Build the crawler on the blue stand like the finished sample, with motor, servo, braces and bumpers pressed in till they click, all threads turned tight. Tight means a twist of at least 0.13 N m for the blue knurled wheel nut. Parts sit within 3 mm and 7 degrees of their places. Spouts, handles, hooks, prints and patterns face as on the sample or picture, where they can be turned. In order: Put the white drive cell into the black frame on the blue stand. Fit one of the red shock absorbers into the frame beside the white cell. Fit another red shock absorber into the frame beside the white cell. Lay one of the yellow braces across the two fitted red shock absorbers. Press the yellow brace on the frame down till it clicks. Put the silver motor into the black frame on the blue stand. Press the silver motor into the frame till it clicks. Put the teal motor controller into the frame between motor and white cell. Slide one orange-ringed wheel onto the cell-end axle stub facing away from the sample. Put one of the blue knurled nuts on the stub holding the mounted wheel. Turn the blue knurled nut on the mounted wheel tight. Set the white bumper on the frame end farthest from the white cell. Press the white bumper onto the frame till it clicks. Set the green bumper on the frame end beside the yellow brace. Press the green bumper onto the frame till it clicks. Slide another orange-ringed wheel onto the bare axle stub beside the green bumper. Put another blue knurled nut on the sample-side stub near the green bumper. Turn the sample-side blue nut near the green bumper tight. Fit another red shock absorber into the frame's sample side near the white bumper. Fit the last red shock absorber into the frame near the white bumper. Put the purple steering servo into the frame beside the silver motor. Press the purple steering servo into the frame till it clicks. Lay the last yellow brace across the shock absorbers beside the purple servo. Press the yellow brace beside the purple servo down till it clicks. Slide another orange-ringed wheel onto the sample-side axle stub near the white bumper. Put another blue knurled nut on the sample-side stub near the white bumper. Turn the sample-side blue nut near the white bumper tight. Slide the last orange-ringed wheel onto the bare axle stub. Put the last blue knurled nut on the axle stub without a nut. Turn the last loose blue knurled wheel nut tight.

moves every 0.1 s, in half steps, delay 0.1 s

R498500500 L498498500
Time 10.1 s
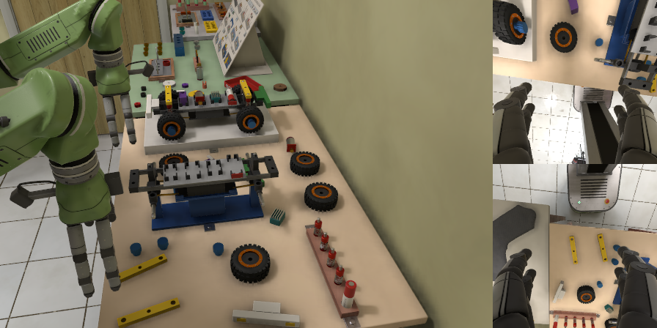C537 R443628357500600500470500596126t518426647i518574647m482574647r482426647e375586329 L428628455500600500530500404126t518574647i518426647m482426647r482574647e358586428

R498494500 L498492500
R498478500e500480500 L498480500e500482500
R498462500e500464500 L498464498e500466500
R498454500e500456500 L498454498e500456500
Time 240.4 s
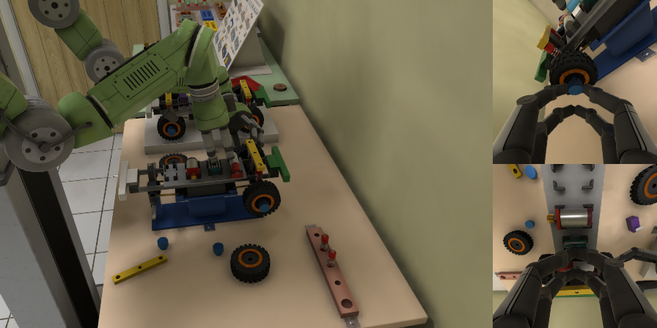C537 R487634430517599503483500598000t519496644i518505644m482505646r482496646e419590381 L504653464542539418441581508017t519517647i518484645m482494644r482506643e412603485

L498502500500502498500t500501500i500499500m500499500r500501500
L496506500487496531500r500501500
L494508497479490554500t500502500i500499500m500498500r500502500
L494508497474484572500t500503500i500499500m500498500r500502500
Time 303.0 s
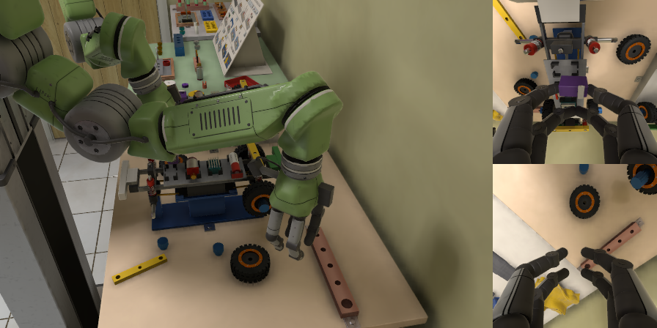C537 R521635367500600498554502584019t519482646i518517646m482517646r482482647e447586383 L464629428531595505485500599035t518523646i518472647m482497641r482507641e407590489

L495510493498498500500
L496506500
hold
hold
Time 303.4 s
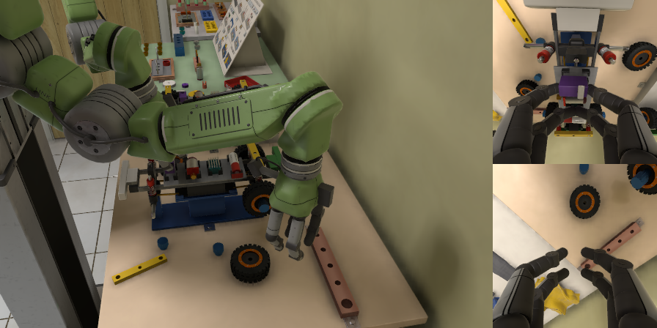C537 R521635367500600498554502584019t519482646i518517646m482517646r482482647e447586383 L463632426531595505483500599035t518523646i518472647m482497641r482507641e407591488

hold
hold
hold
hold
L494500501501500490500
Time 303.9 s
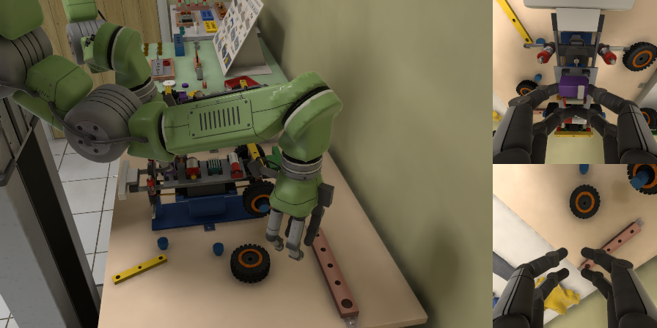C537 R521635367500600498554501584019t519482646i518517646m482517646r482482647e447586383 L463631426531595505483501599035t518523646i518472647m482497641r482507641e407591488

L492500503502500480500
L490500503502500476500
L490500503504500478500
L492504501503500486500
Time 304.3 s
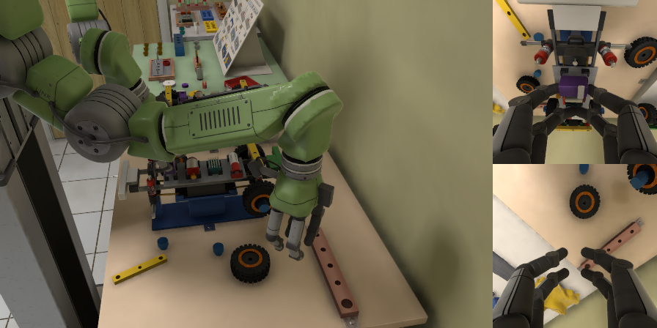C537 R521635367500600498554501584019t519482646i518517646m482517646r482482647e447586383 L462631427543590506483501599035t518523646i518472647m482497641r482507641e406592492

L496506500
L496504500
L496502500
L496500502
